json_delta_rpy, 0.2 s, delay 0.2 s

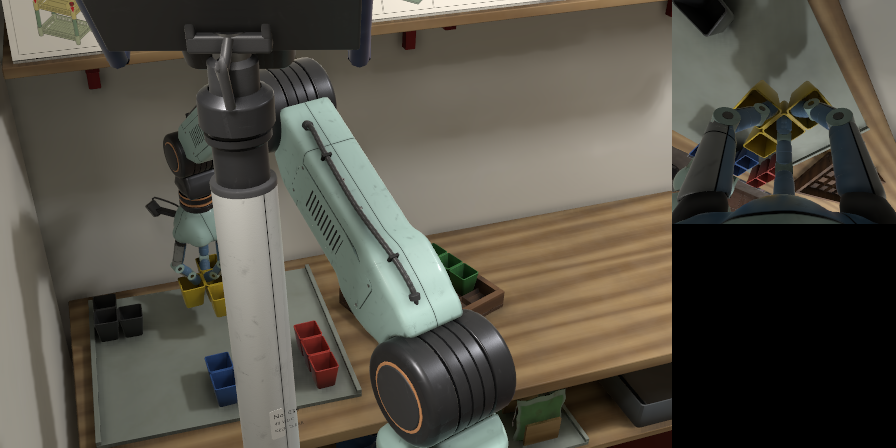R 605 105 106, 5 0 -100, 24 -97 1, 10, tips 0 -17 146, 15 9 145, -5 3 145. Base. Camera -593 375 996, 77 -33 -55, -40 -92 -1

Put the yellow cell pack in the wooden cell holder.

{"arm": {"position": {"x": -7.8, "y": -25.4, "z": 17.7}, "rotation": {"roll": -2.0, "pitch": -8.5, "yaw": 7.2}, "grip": 0.00}}
